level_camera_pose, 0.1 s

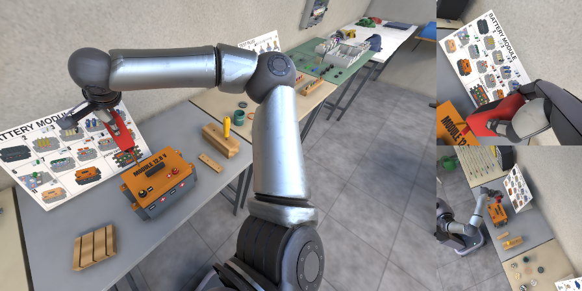R -275 308 339, 5 100 6, -78 0 63, 35, tips 21 15 104, 18 63 106, 3 61 105, -11 60 101. Base. Head -48 49. Camera 645, 0 75 66, 100 0 0
R431577335505600506422500563035t500500500i500500500m500500500r500500500 B500500500 E500500

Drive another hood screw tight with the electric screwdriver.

R420577324505600506429499571020t498540483i499474492m501488496r501496499 E501500
